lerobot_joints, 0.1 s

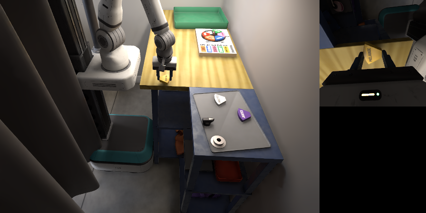R joints 28 12 143 16 30 48, 337 -111 905, 1 15 -99, -100 0 -1, 50. Torso joints 491. Base. Camera 365 -912 1517, -5 70 -72, 100 6 0
{"j1.pos": 27.8, "j2.pos": 11.9, "j3.pos": 142.9, "j4.pos": 16.2, "j5.pos": 30.0, "j6.pos": 48.1, "grip.pos": 46, "t1.pos": 490.7, "forward.pos": 0.0, "left.pos": 0.0, "turn_left.pos": 0.0}

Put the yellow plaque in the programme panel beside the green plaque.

{"j1.pos": 26.0, "j2.pos": 6.5, "j3.pos": 141.2, "j4.pos": 13.3, "j5.pos": 36.9, "j6.pos": 51.2, "grip.pos": 42, "t1.pos": 490.7, "forward.pos": 0.0, "left.pos": 0.0, "turn_left.pos": 0.0}
